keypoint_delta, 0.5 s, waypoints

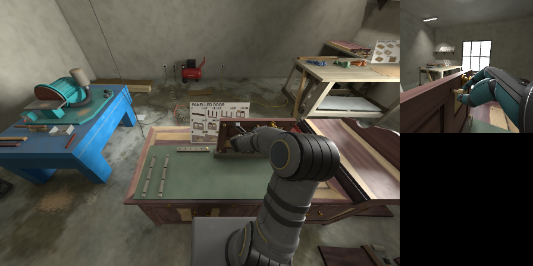R 308 495 528, 29 57 77, 91 -42 -3, 4, tips 13 28 104, 13 51 106, 6 38 54. Base. Head 0 45. Camera 806, 0 71 71, 100 0 0

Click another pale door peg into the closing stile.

R500500513503498501495501501t500507498i501493498m500500500 B500500500
